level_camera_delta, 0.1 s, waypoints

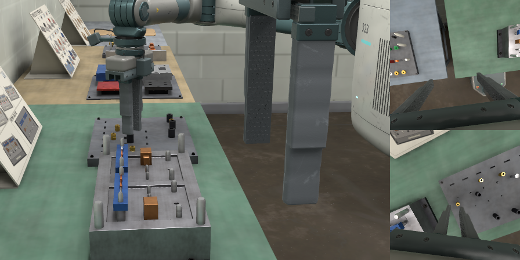R -137 370 1221, 1 100 0, 42 0 91, 25. L 70 157 445, 0 100 0, -12 0 99, 128. Base. Camera 435, 0 29 96, 100 -1 0

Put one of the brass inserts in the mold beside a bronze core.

R499525511501497500500 L500501499500500500500 B500500500
